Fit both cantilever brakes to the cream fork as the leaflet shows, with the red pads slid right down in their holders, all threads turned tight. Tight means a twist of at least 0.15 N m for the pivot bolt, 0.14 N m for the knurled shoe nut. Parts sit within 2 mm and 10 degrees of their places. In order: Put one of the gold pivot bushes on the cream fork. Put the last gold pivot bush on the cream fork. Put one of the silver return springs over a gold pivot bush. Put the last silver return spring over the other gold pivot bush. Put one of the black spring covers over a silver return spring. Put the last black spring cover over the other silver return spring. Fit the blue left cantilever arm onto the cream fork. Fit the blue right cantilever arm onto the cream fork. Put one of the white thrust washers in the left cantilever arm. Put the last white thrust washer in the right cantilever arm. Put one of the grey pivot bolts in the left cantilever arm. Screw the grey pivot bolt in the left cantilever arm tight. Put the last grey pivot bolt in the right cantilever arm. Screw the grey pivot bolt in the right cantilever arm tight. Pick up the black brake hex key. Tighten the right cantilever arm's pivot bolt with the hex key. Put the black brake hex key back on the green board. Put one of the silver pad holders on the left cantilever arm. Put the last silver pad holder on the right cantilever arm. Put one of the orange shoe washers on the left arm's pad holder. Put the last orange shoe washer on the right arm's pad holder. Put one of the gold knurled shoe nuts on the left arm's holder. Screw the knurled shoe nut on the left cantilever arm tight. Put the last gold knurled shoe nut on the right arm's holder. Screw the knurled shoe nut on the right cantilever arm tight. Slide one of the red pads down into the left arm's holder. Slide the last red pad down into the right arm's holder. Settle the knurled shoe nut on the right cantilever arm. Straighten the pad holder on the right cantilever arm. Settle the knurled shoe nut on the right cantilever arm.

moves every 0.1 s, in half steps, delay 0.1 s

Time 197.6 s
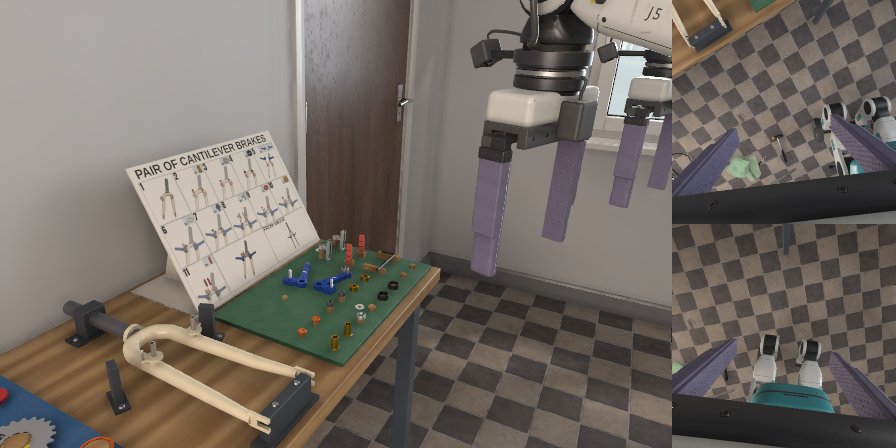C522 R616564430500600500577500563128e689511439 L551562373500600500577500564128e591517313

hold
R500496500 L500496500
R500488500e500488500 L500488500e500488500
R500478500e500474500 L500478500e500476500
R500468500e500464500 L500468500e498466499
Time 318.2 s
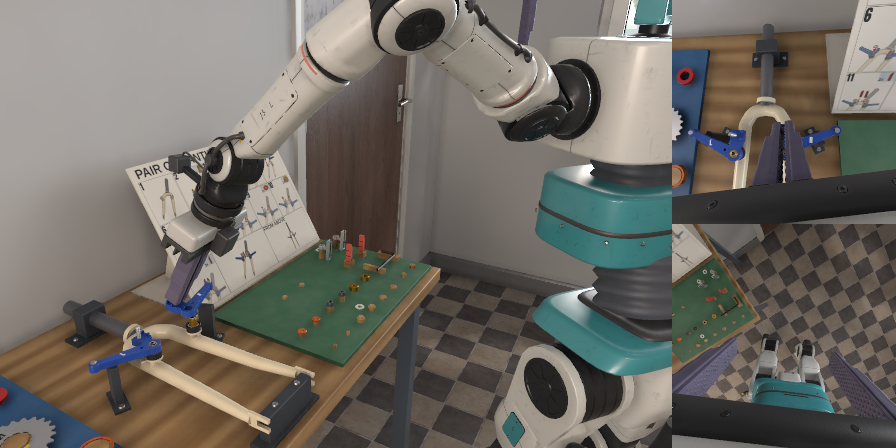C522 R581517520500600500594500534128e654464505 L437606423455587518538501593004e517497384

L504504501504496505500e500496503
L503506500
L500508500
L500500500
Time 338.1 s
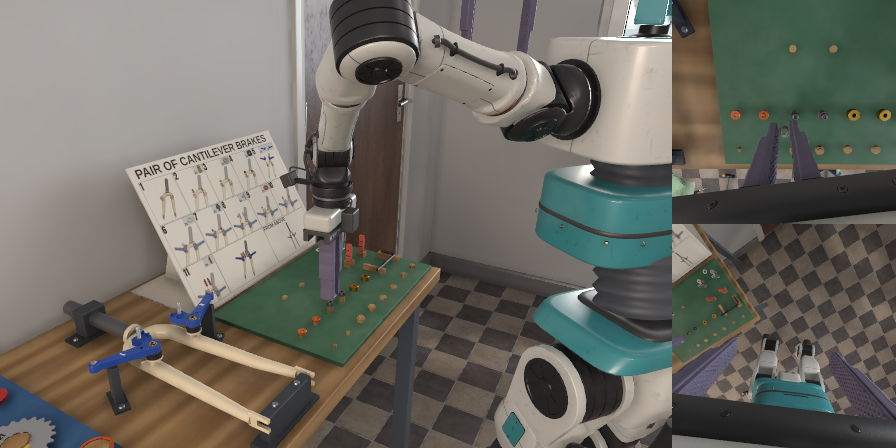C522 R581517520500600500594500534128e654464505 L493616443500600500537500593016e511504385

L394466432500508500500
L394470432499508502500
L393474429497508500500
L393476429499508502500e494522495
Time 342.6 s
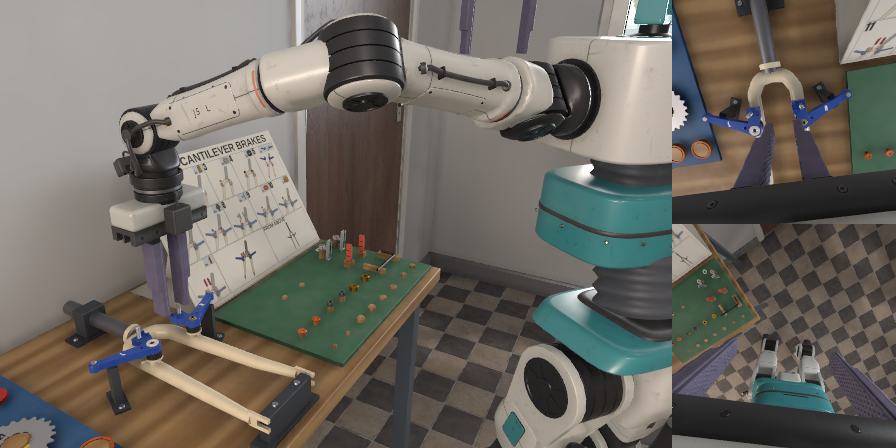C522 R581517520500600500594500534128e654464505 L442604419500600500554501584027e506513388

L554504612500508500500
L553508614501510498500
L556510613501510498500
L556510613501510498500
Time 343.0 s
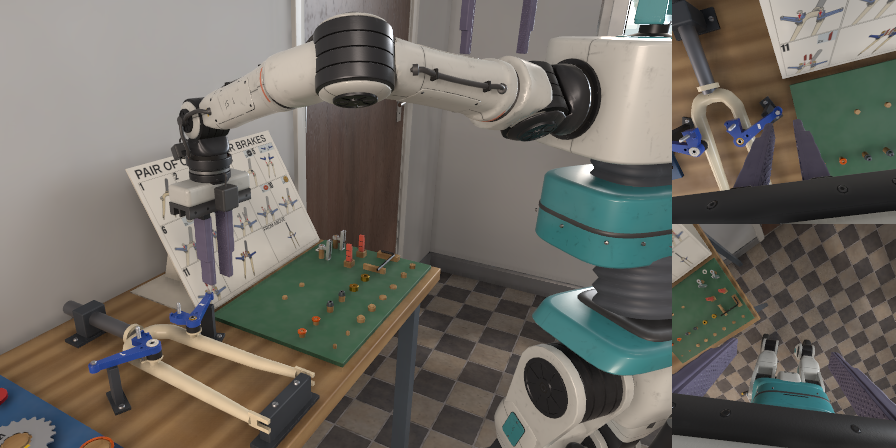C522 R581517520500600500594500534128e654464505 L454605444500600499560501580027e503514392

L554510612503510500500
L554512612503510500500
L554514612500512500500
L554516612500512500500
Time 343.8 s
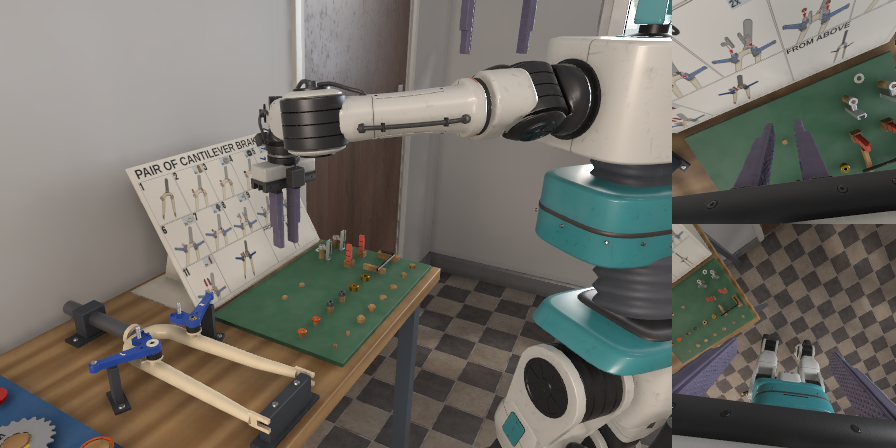C522 R581517520500600500594500534128e654464505 L477611491500600500571500570027e493534415

L552524608502508501500e500548597
L548526603500508500500
L540528587500506500500
L529532559502504501500
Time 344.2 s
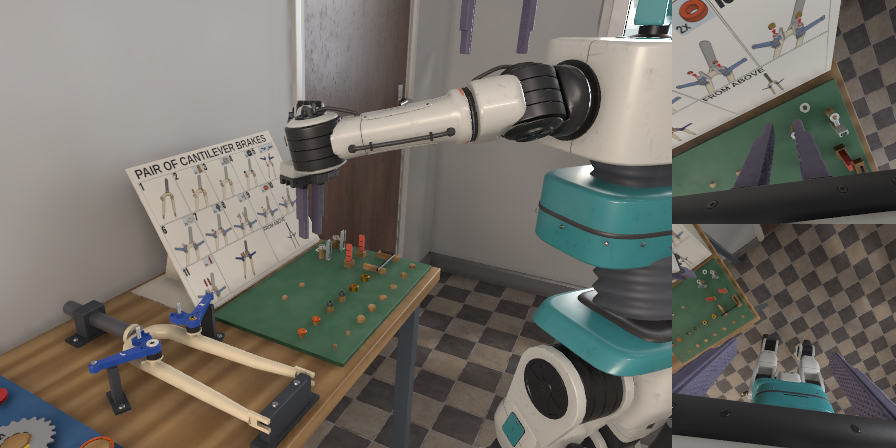C522 R581517520500600500594500534128e654465505 L489618516500600499575501566027e494548442

L515534531503504500500
L507538510
L502532501
hold
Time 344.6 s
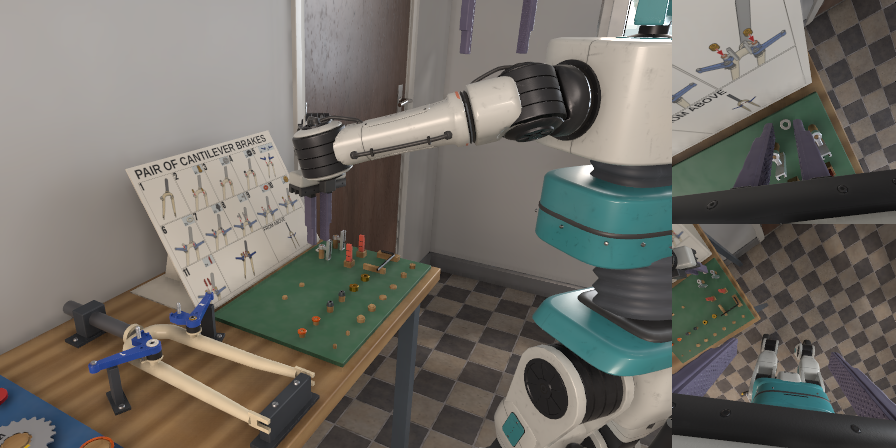C522 R581517520500600500594500534128e654465505 L491625520500600500577500564027e495551445

hold
L500500500
hold
L500504500
L500506500
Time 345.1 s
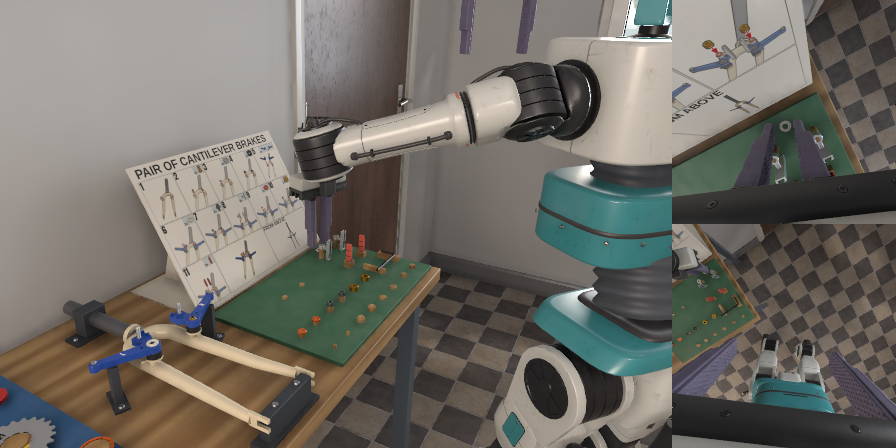C522 R581517520500600500594500534128e654465505 L491626520500600500577500564027e495551445

L503510500
L504512501
L503510500
L500510500
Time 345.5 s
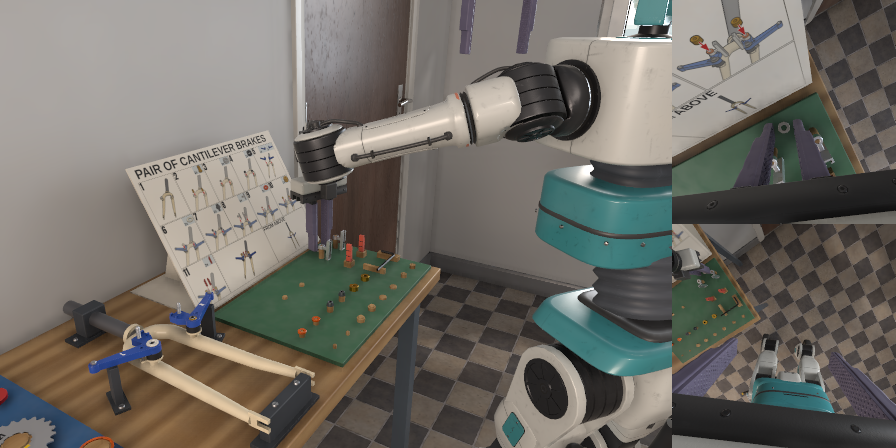C522 R581517520500600500594500534128e654465505 L492628520500600500577500564027e496552445

hold
L500504500
hold
L500502500
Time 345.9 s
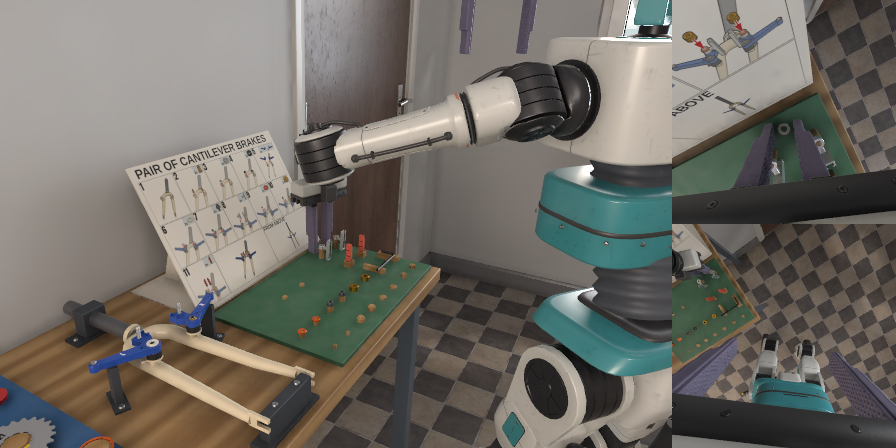C522 R581517520500600500594500534128e654465505 L492629520500600500577500564027e496553445

hold
L500504500
hold
hold
L500502500500500500473
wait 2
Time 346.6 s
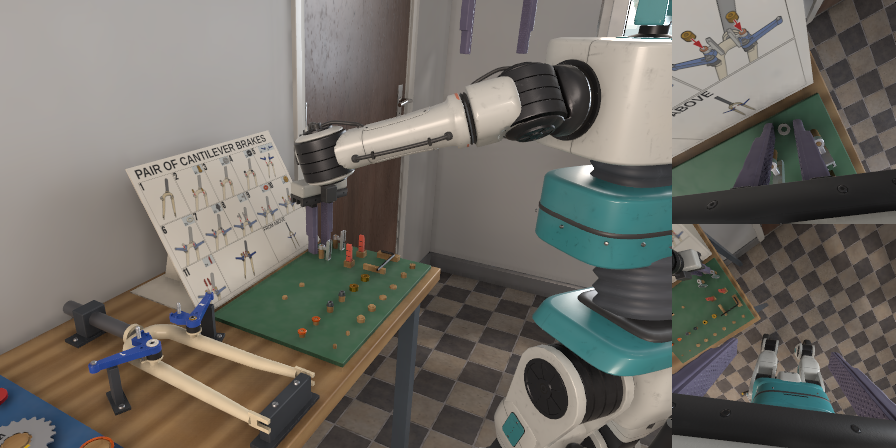C522 R581517520500600500594500534128e654465505 L492629520500600500577500564024e496553446

hold
hold
L500488500
L500470500
L498454499
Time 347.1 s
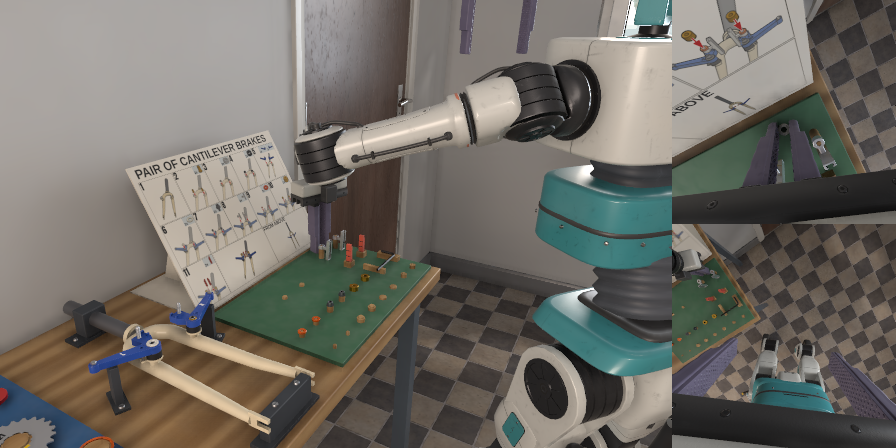C522 R581517520500600500594500534128e654465505 L492628520500600500577500564015e496552445

L496448492500498500500
L485454469500496500500
L472462444500494500500
L459468418498494499500
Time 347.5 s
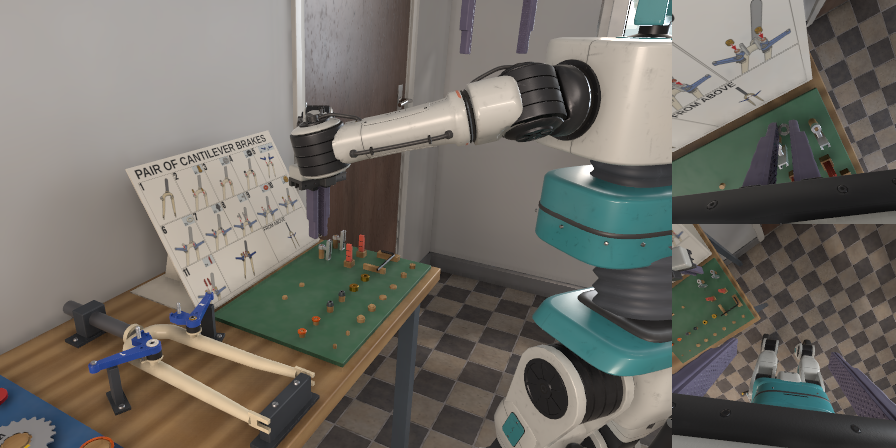C522 R581517520500600500594500534128e654465505 L489617515499600501575500566015e493547438

L452472400498492499500
L450474396498490499500
L448478395498490499500
L447480394500490500500
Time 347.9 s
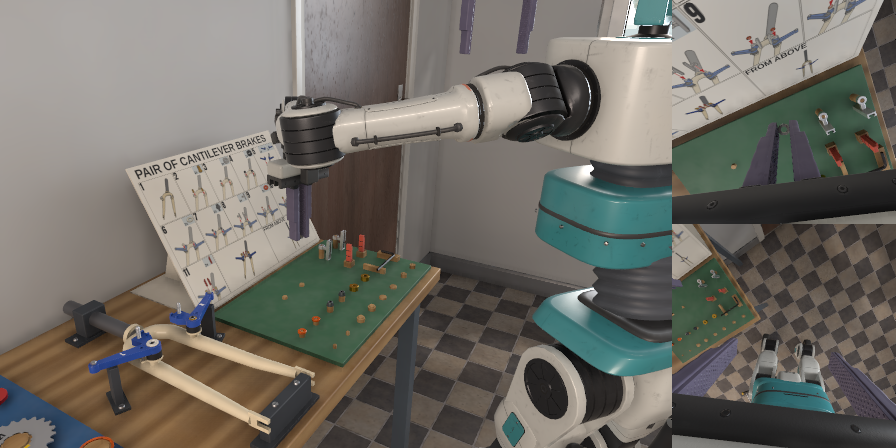C522 R581517520500600500594500534128e654465505 L479611494500600500571500571015e493536417

L447482394500488500500
L447484394500488500500
L447486394498488499500
L448486392498488499500e529456444
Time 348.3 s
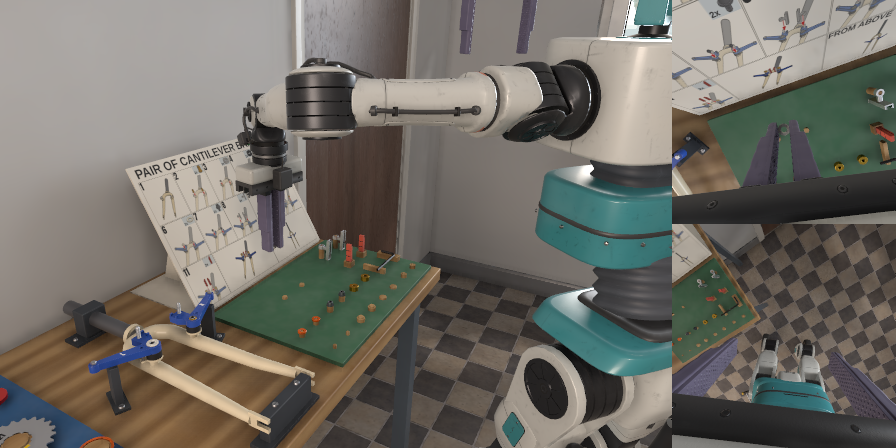C522 R581517520500600500594500534128e654465505 L468607473500600501565500576015e496525404

L447488394499488502500
L445490392499488502500
L446492391498490499500
L447496394500490500500
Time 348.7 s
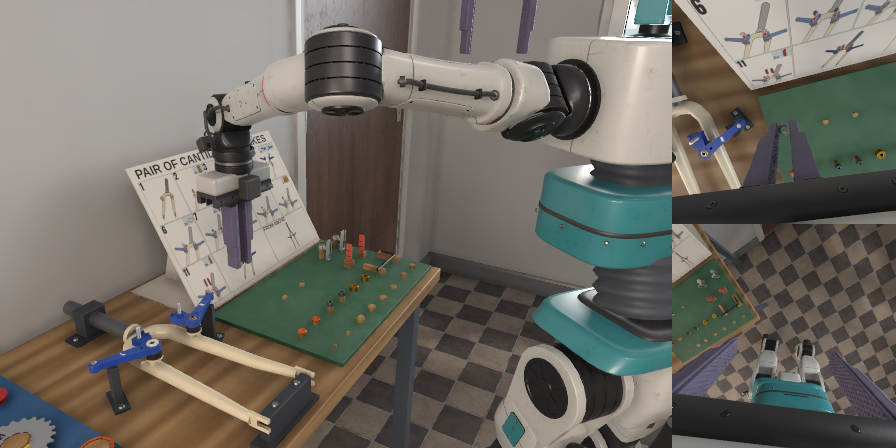C522 R581517520500600500594500534128e654464505 L456605449500600500558500582015e502515393

L448500395499490502500
L454504407499492502500
L463512425499494502500
L476520455497496500500
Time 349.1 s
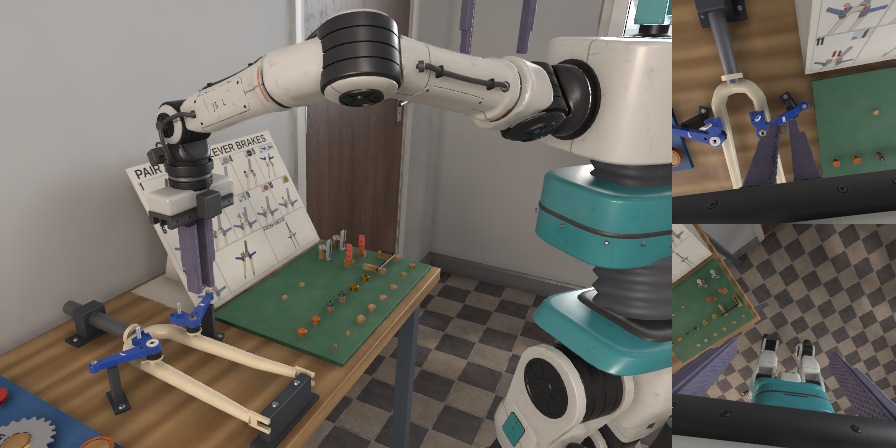C522 R581517520500600500594500534128e654464505 L445605426500600501552499586015e506512389

L489524482
L498518496500498500500
L501508498
hold
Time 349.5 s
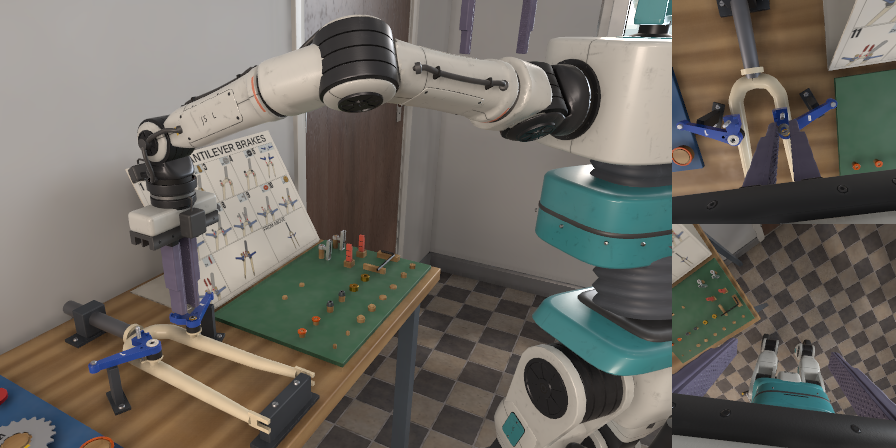C522 R581517520500600500594500534128e654464505 L442609420500600500550500587015e505514390

hold
hold
L503502500
L507504498
L508506496
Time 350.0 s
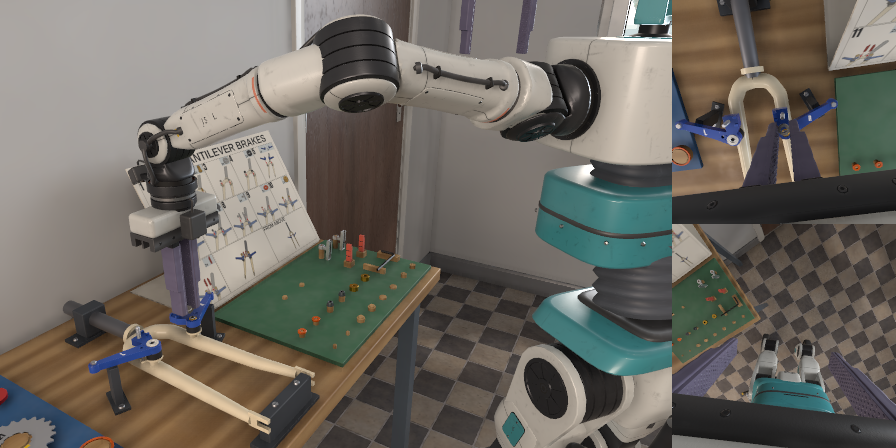C522 R581517520500600500594500534128e654464505 L442609420500600500550500587015e505514389

L508508496
L508508496
L507506498
L504504498
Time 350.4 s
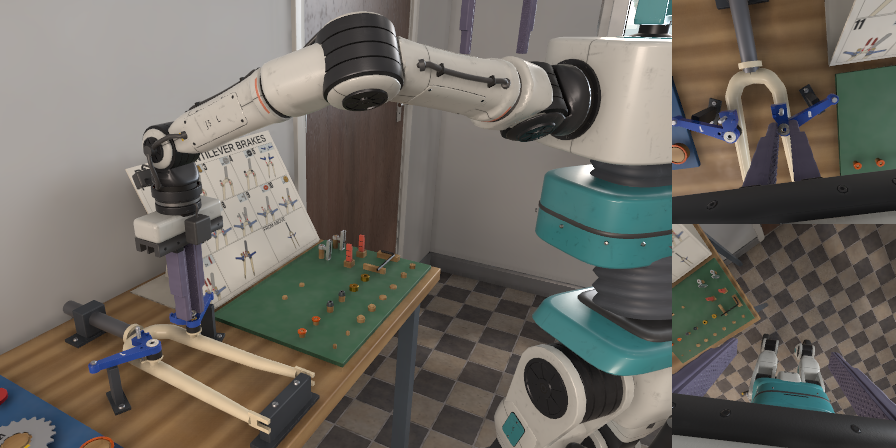C522 R581517520500600500594500534128e654464505 L444611419500600500550500587015e506513388

L501504498
L501504498
L500504500
hold
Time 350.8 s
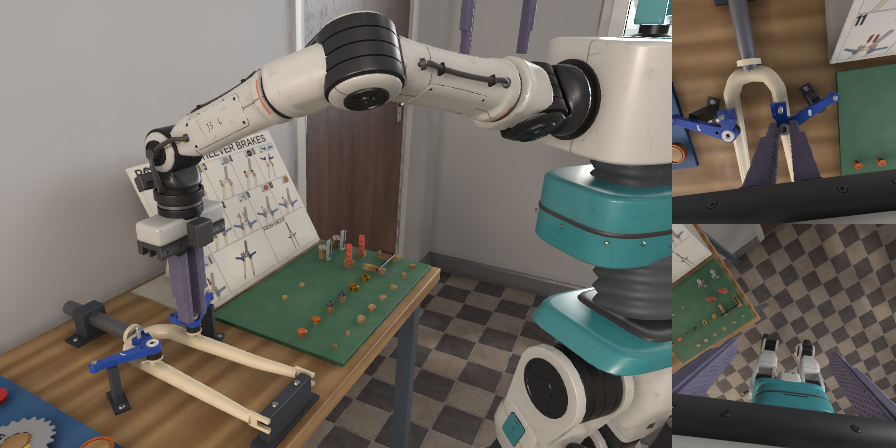C522 R581517520500600500594500534128e654464505 L444612418500600500550500587015e506513388

L500504500
hold
hold
L500502500500500500510
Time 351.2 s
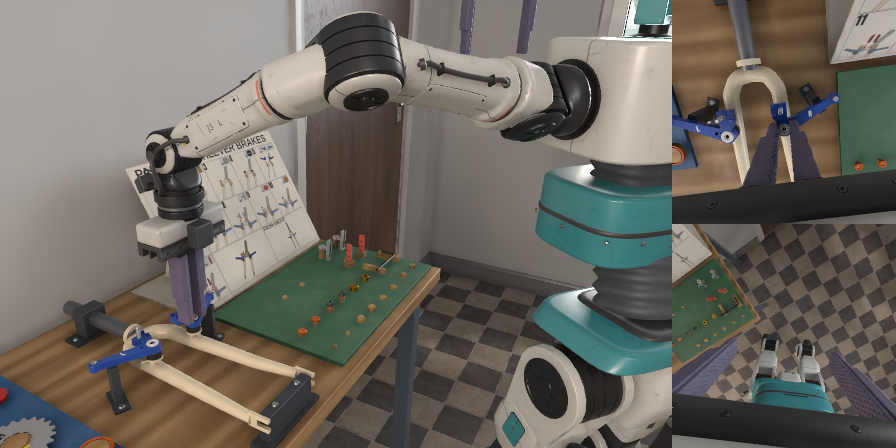C522 R581517520500600500594500534128e654464505 L444612418500600500550500587015e506513388

L500502500500500500507
hold
hold
L500500500
L500486500
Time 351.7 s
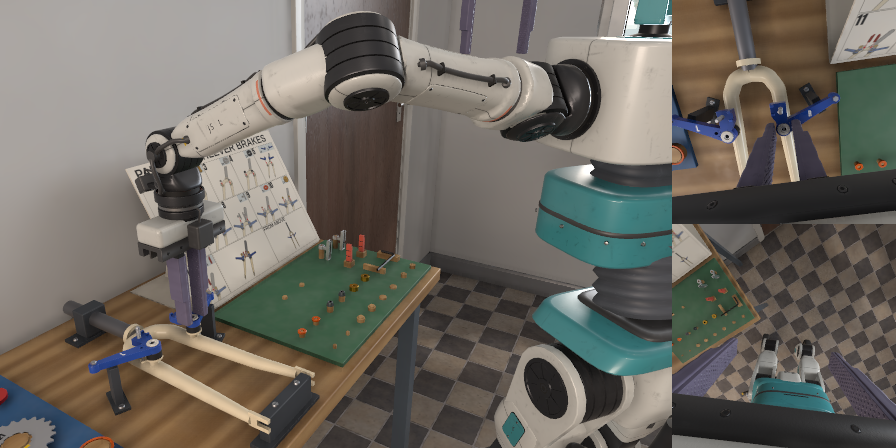C522 R581517520500600500594500534128e654464505 L444612418500600500550500587022e506513388

L500468500
L514464508500492500500
L533474519500480500500
L560490537500468500500
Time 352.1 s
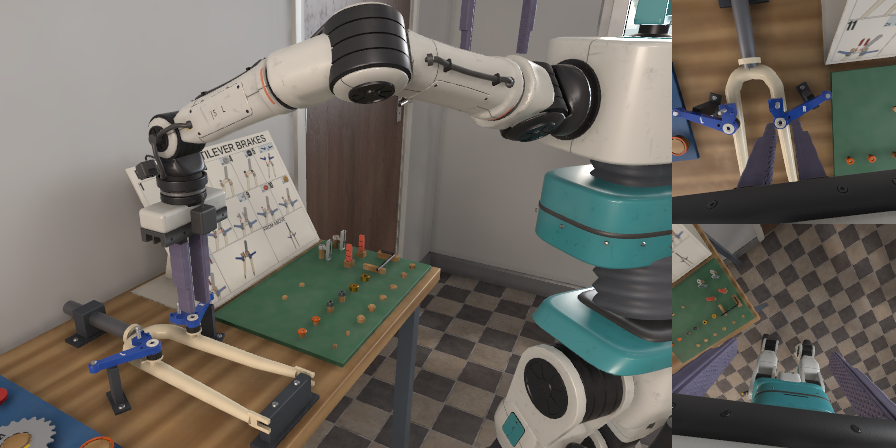C522 R581517520500600500594500534128e654464505 L447606420500600500545500589022e508511387

L587506554500456500500
L603516566500446500500
L609522568501442498500
L609528568501440498500e498488509
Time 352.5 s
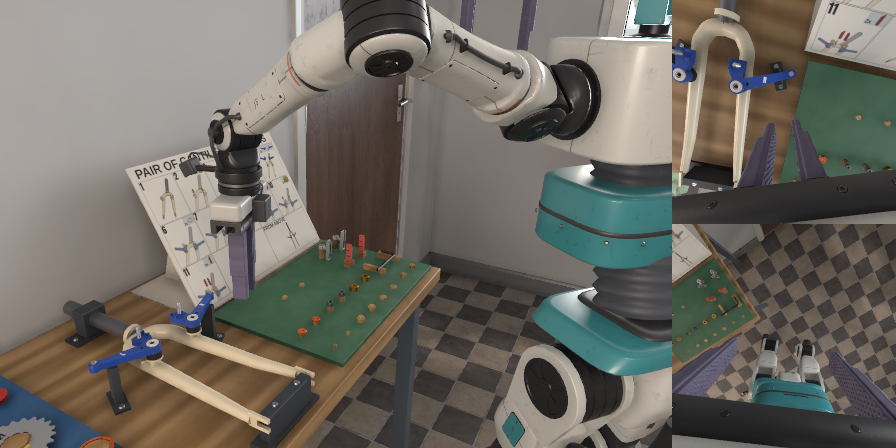C522 R581517520500600500594500534128e654464505 L469609434499600500506500600022e512502385

L609532568501438498500e489500514
L606536566501442498500
L598540560501446498500
L573538546501456498500
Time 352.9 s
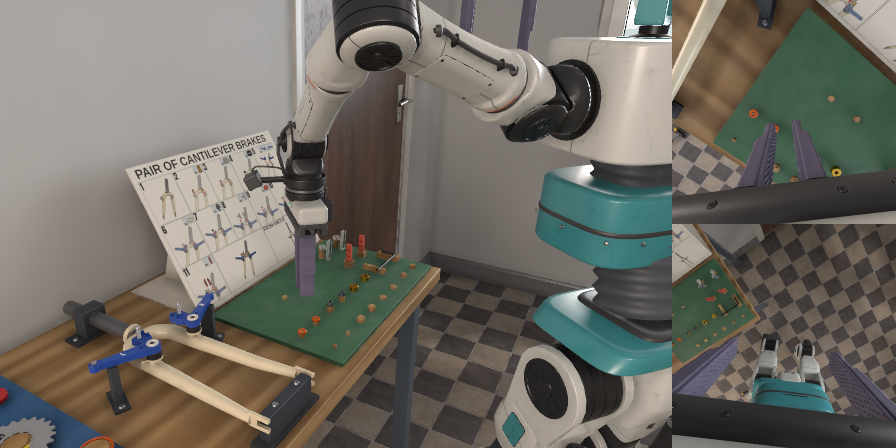C522 R581517520500600500594500534128e654465505 L490615446499600499468500595022e510503388

L544534528501468498500
L522522514501482498500
L506508505
hold
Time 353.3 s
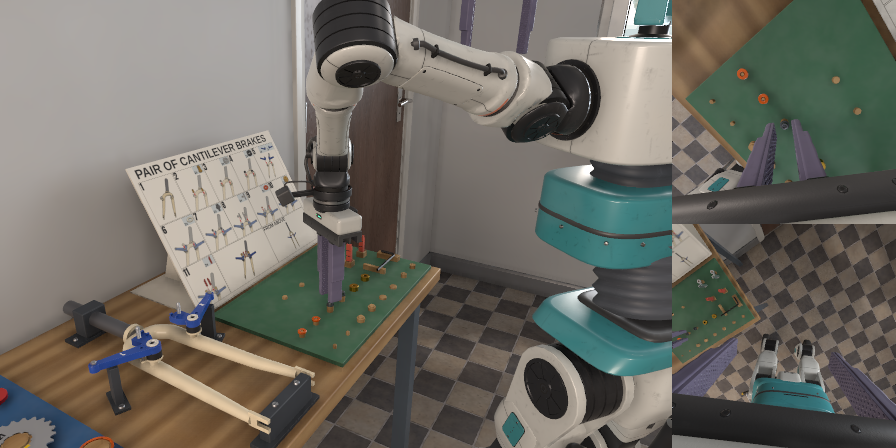C522 R581517520500600500594500534128e654464505 L499622452500600499450500587022e505508393

hold
hold
L500500500
L500504500
L502512501
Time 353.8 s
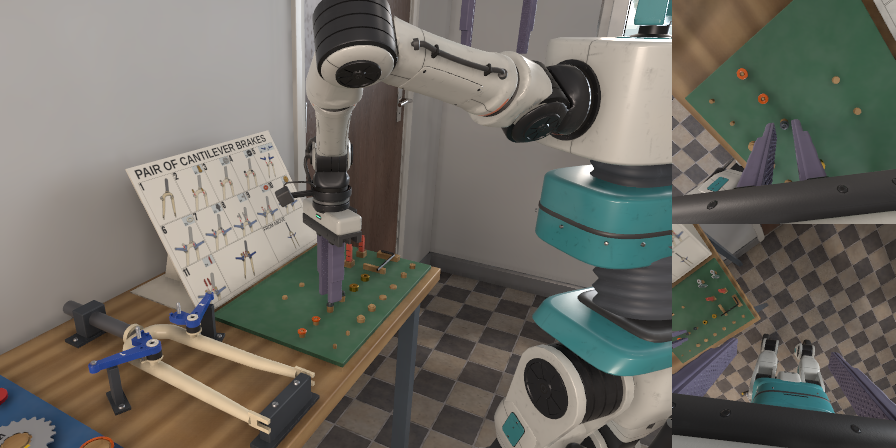C522 R581517520500600500594500534128e654464505 L498622452500600500450500587022e505508393

L502518501
L500518500
L500512500
hold
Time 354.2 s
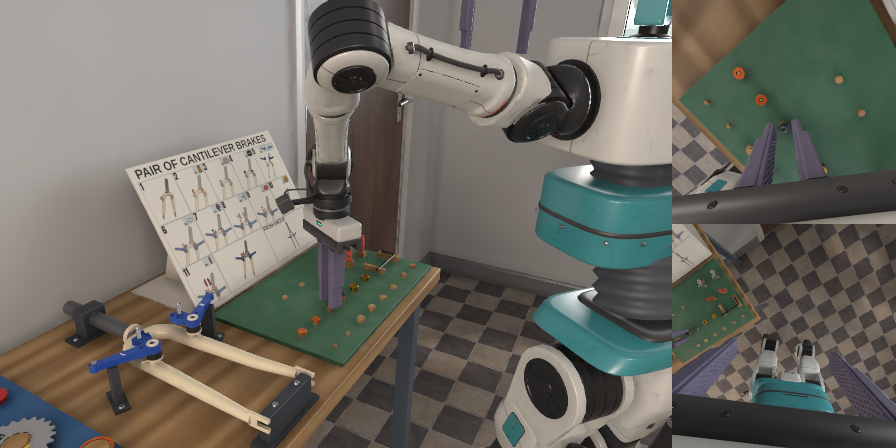C522 R581517520500600500594500534128e654464505 L499625452500600500450500587022e503510395

hold
L498500499500500500477
hold
hold
hold
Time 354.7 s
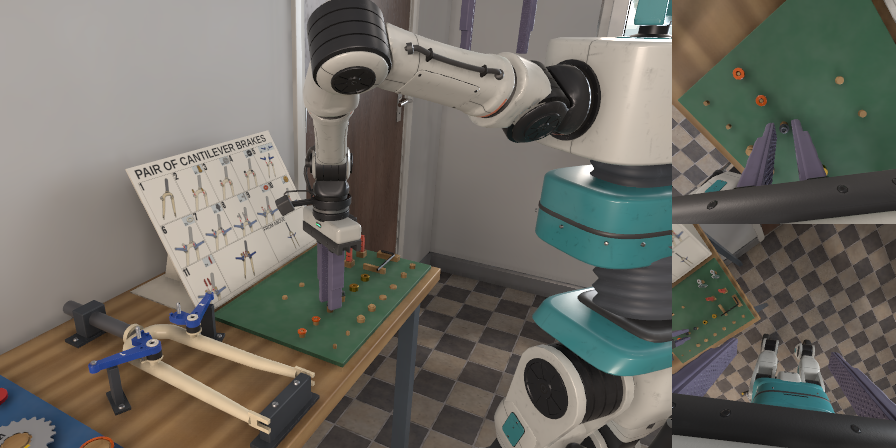C522 R581517520500600500594500534128e654464505 L498625452500600500450500587010e503510395

hold
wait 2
L500492500
L500482500
L494474495500494500500
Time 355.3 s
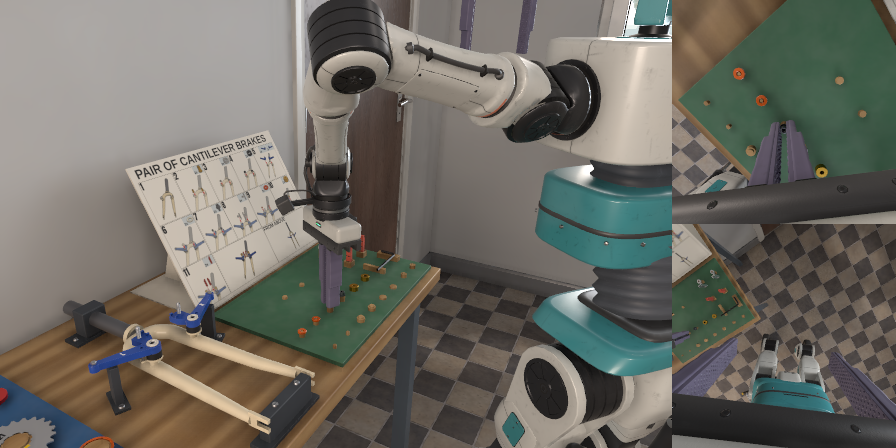C522 R581517520500600500594500534128e654464505 L498625452500600500450500587008e503509394

L485468487500486500500
L464464468500472500500
L438462449500460500500e534470468
L421464435500450500500
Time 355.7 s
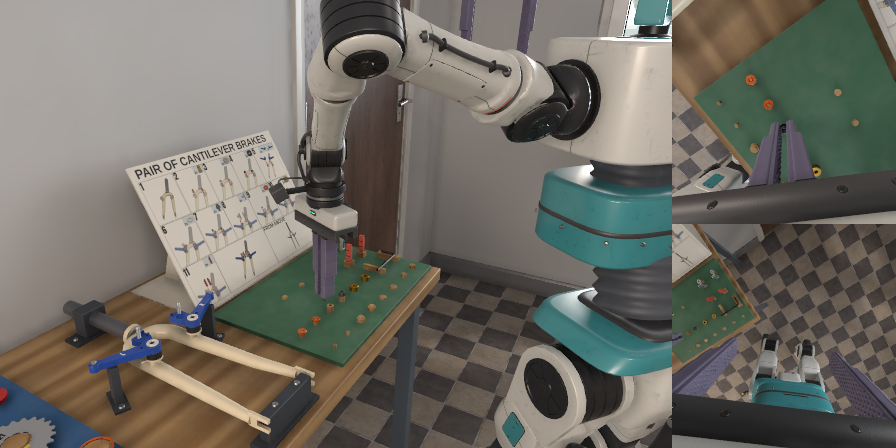C522 R581517520500600500594500534128e654464505 L494618448500600500440500580008e507504391

L413468426500444500500
L410472424500440500500
L410474424499438502500
L408476422499436502500
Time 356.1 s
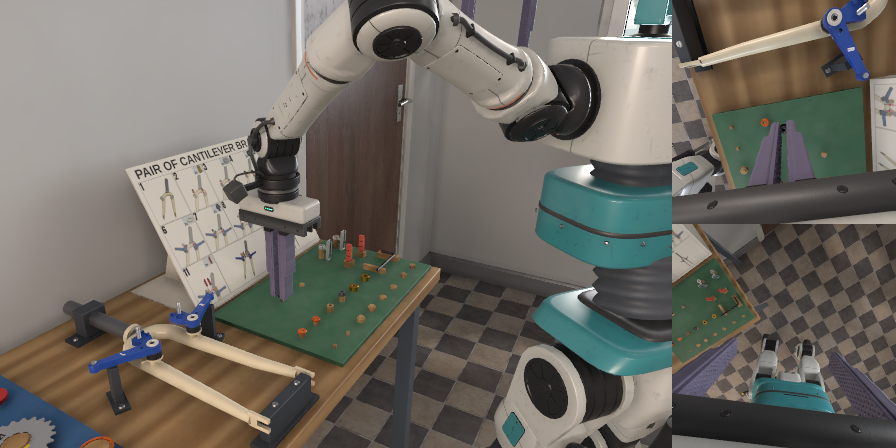C522 R581517520500600500594500534128e654464505 L473610431501600500410500543008e514499385

L408480422499436502500
L409482425499438502500
L408486422499440502500
L411492425499444502500
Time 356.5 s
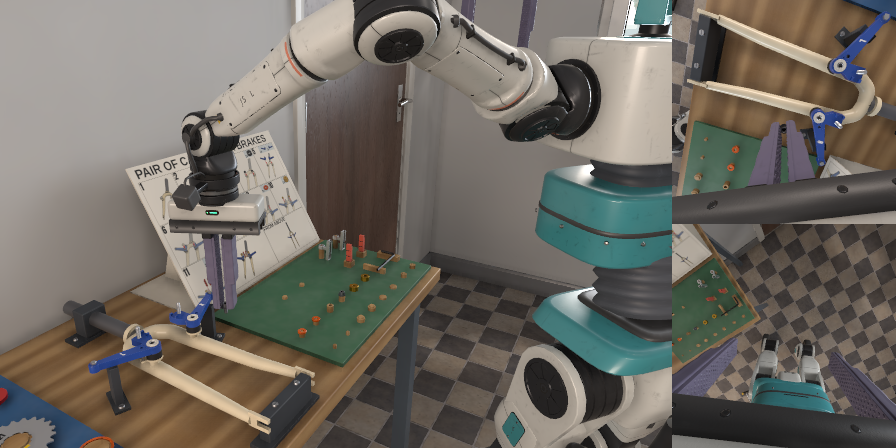C522 R581517520500600500594500534128e654464505 L453605414501600500400501495008e512503386

L417496431499450502500
L436506448499460502500
L461514466499472502500
L480512483497486500500
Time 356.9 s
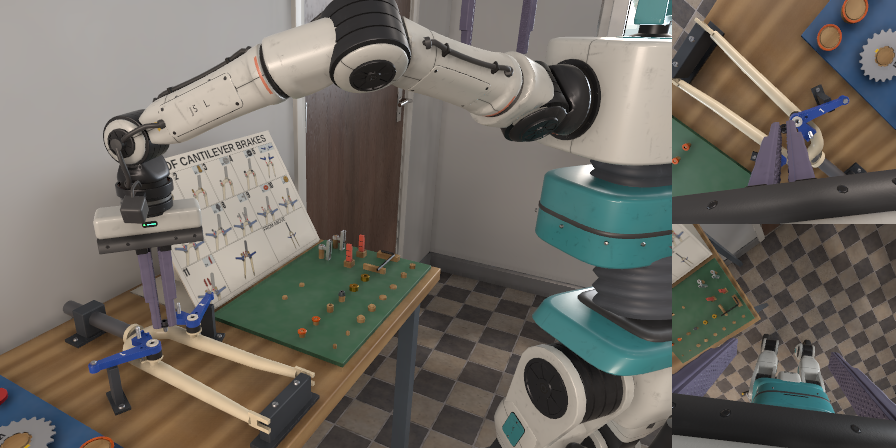C522 R581517520500600500594500534128e654464505 L438605401501600501407501463008e506509390

L492504494497496500500
L498500499499500502500
hold
hold
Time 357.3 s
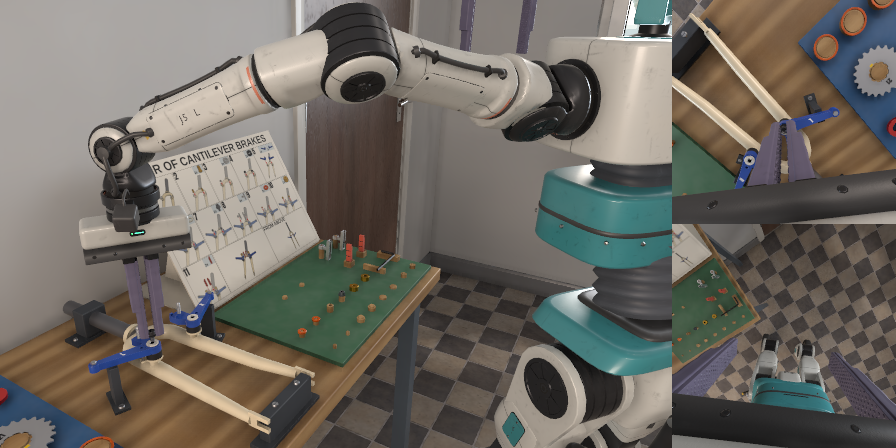C522 R581517520500600500594500534128e654464505 L435606399500600500410500457008e505511391

L499502502
L498504506
L497506508
L495504506
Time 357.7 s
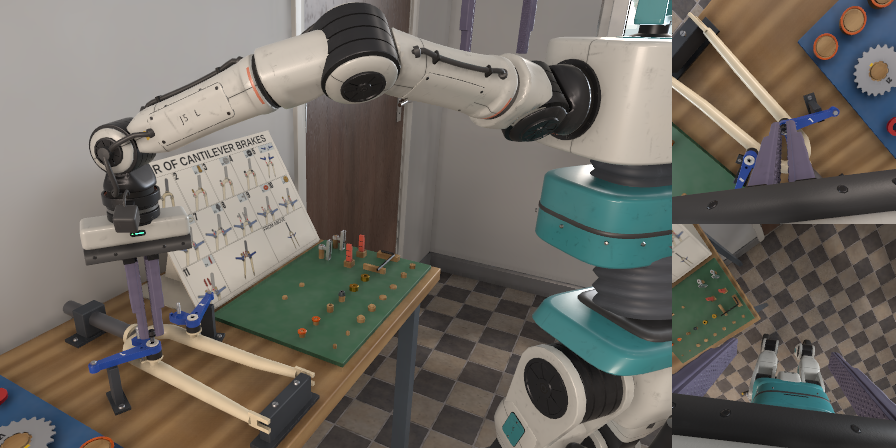C522 R581517520500600500594500534128e654464505 L435607400500600500409500458008e505511391

L495504506
L498504506
L499504504
L499504502
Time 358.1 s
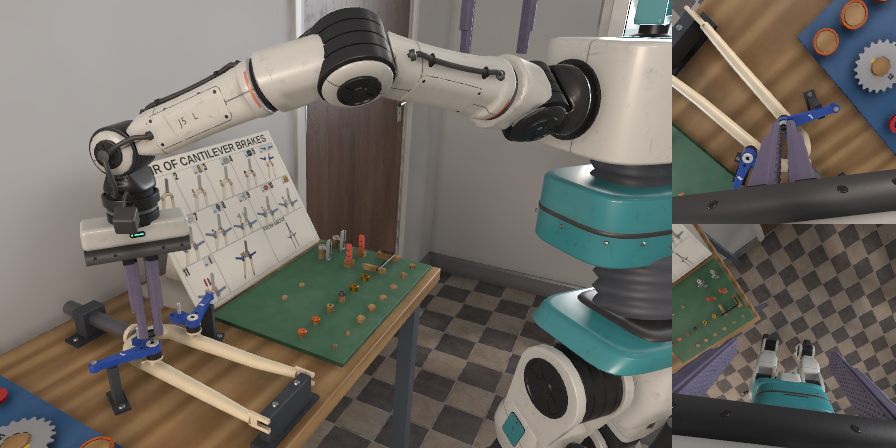C522 R581517520500600500594500534128e654464505 L434608401500600500409500458008e504513392

hold
L500504500
hold
L500504500
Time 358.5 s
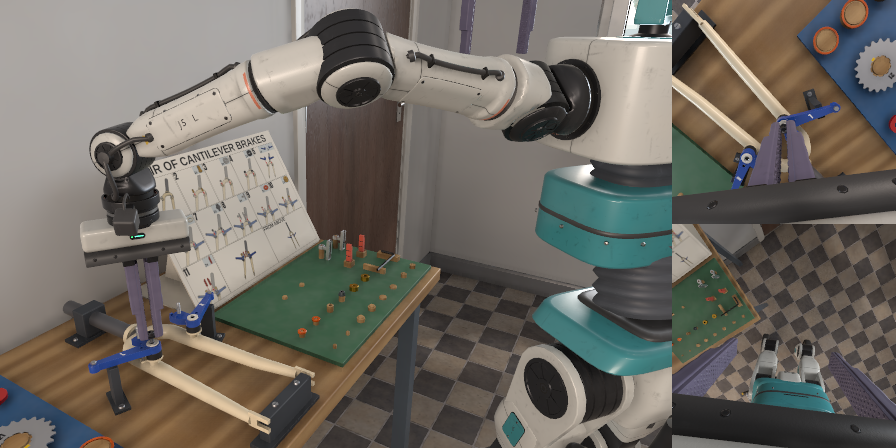C522 R581517520500600500594500534128e654464505 L434609401500600500409500458008e503513392

L500506500
L500508500
hold
L500502500
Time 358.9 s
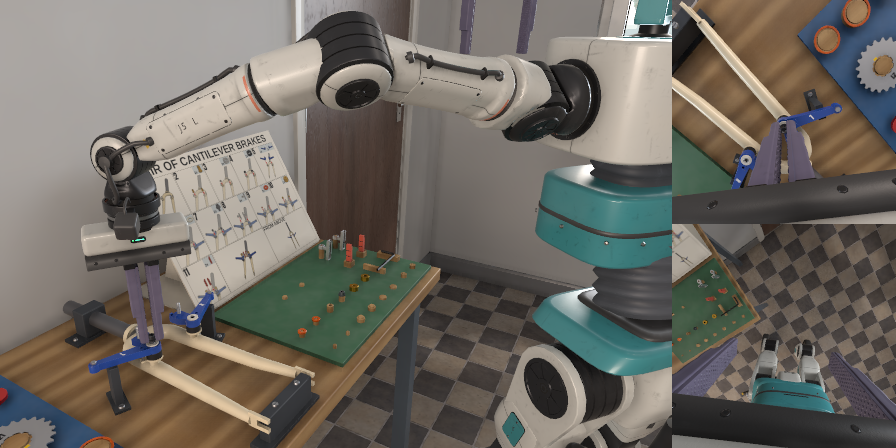C522 R581517520500600500594500534128e654464505 L434610401500600500409500458008e503513393

hold
hold
L500502500500546500500
L500502500500594500500
L500502500500610500500
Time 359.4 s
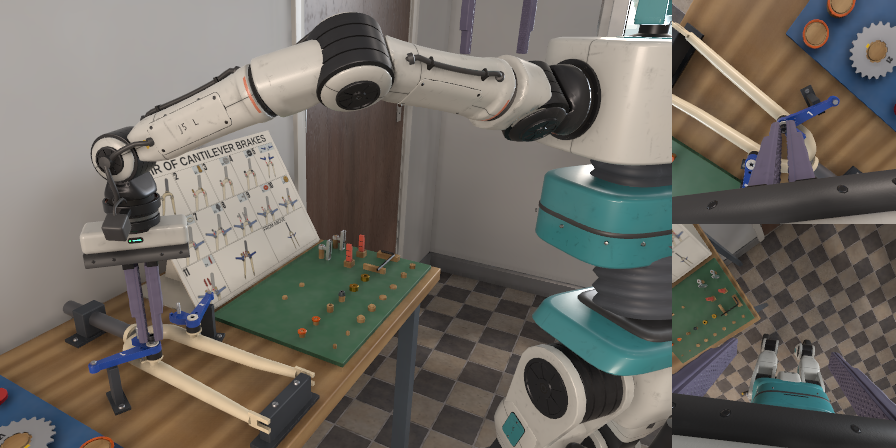C522 R581517520500600500594500534128e654464505 L434610401500600500400500491008e503514392

L500502500500610500500
L500502500500610500500
L500502500500612500500
L500502500500610500500
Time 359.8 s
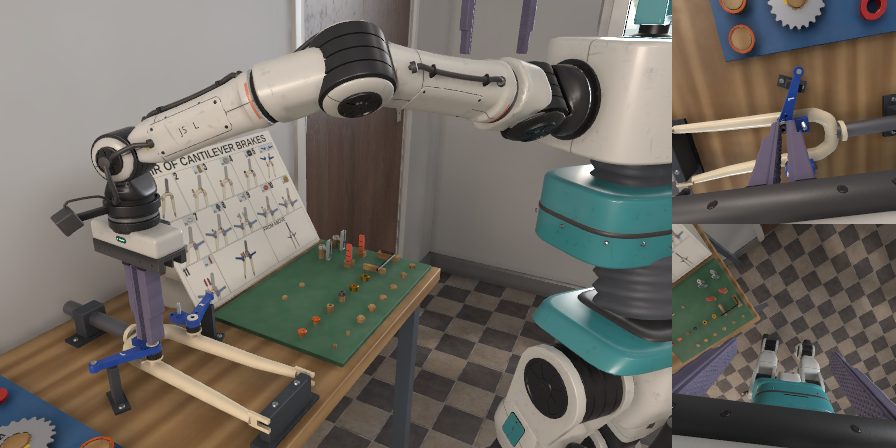C522 R581517520500600500594500534128e654464505 L434610401500600500421500561008e504516391

L500502500500610500500
L500502500498610499500
L500502500498610499500
L500502500500610500500
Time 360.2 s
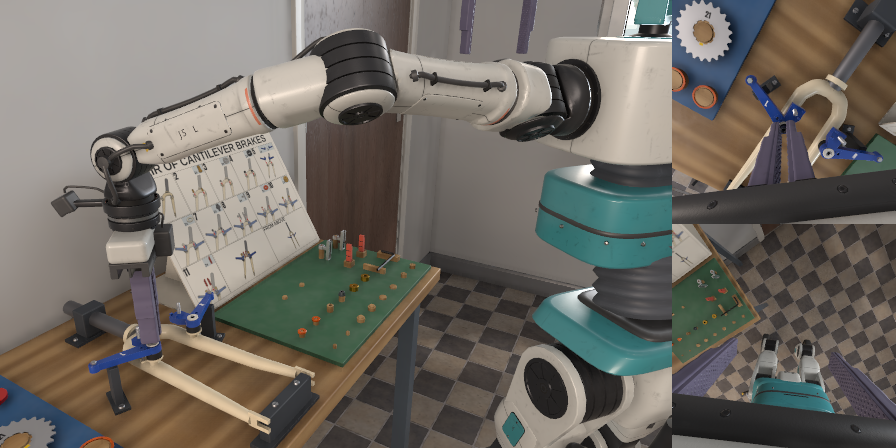C522 R581517520500600500594500534128e654464505 L434610401500600500503500600008e504518390

L500502500500612500500
L500502500500612500500
L500502500500610500500
L500502500500610500500
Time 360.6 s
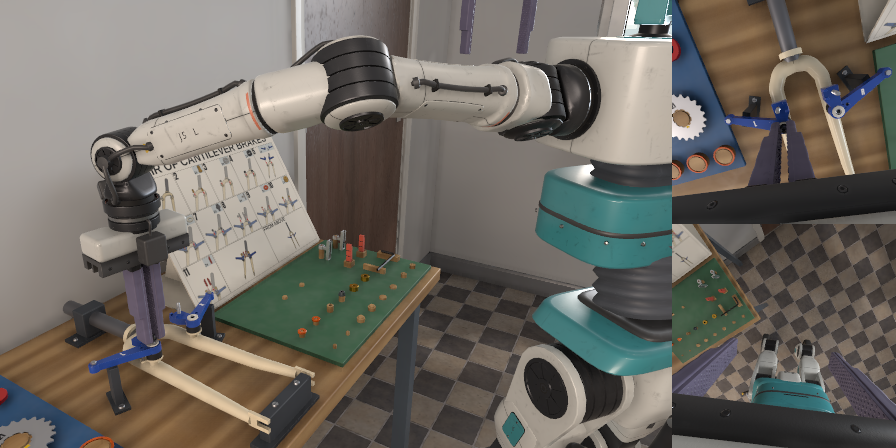C522 R581517520500600500594500534128e654464505 L434610401500600500570500571008e505519389

L500502500500610500500
L500502500500610500500
L500502500500610500500
L500500500500610500500
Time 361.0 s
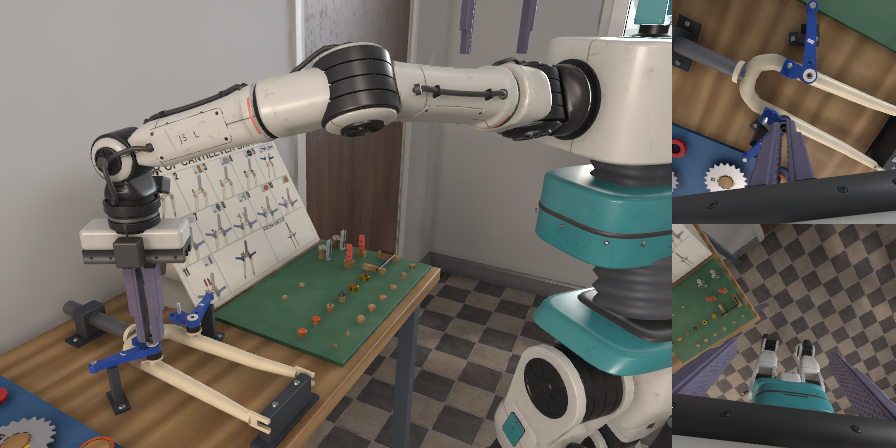C522 R581517520500600500594500534128e654464505 L434610401500600500600500494008e505520388

L500500500500610500500
L500500500500612500500
L500500500500612500500
L500500500500610500500
